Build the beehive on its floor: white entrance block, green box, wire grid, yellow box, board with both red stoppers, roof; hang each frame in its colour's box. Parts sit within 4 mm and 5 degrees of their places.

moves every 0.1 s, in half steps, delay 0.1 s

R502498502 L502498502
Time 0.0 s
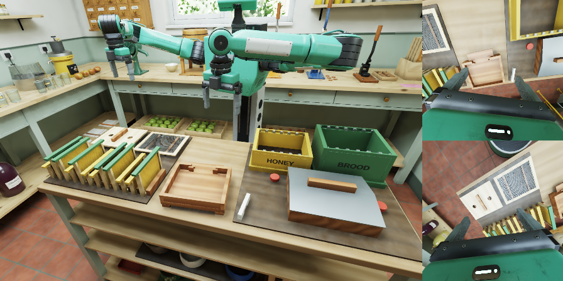C532 R396563496500600500583500444110e385522589 L505574421500600500583500443110e597532426

R502492502 L502492502
R502478502e499482494 L502478502e496482498
R502462502e499464494 L502462502e496464498
R502454502e500456496 L502454502e496456498
R502458502e500458496 L502458502e496460498
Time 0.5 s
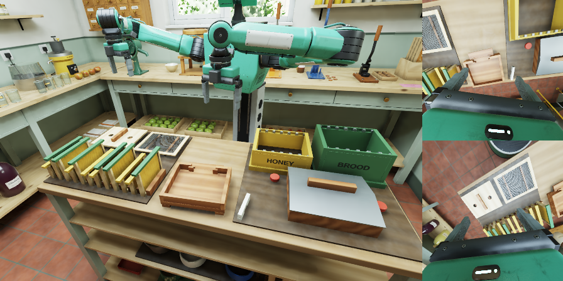C532 R396556496500600500583500444110e385515588 L505567421500600500582500443110e597525426

R502466502e499464494 L502466502e496466498
R502482502e499480494 L502482502e496482500
hold
hold
L500496500
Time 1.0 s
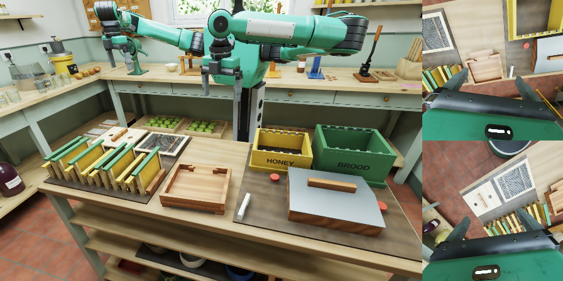C532 R396552496500600500583500444110e385510589 L505563421500600500583500443110e597520426

R502496502
hold
B500499506
B501497521
B502494538
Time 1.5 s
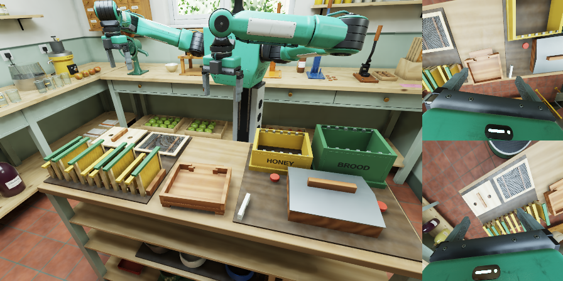C532 R398552493500600500584500446110e385510584 L508562421500600500584500446110e601520428

B502492551
B503491560
B503490563
B503491559
B502492550
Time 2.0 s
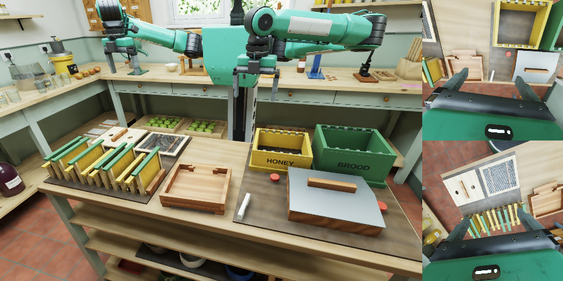C532 R414552464500600500594500466110e381510551 L537563418500600500594500465110e626520445

B502494537
B501497520
hold
hold
hold
